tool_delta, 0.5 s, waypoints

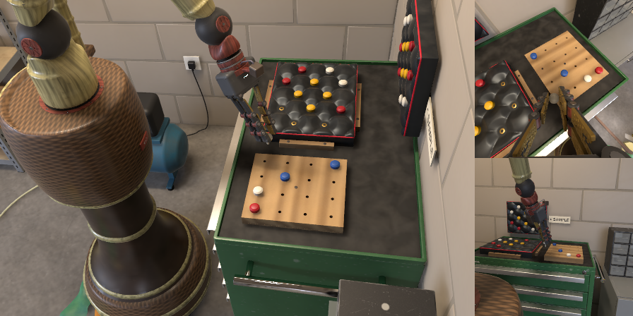R -20 816 821, 34 88 -33, -69 0 -73, 22. Camera 899, -8 74 67, 99 11 0

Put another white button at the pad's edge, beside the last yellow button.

R445388476516499470478
